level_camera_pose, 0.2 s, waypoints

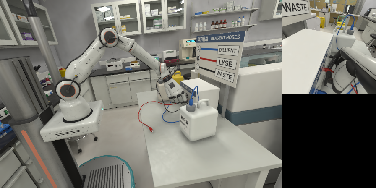R 266 430 807, 44 89 11, 6 10 -99, 0, tips 23 51 154, 26 80 156, 9 64 89, -15 61 80, -32 59 72. Base. Camera 495, -4 38 92, 99 11 0
R566607452544589511506510401000t500500500i500500500m500500500r500500500l500500500 B500500500

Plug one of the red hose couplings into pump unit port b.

R568607452t504519491i504481489r501501500l501500500
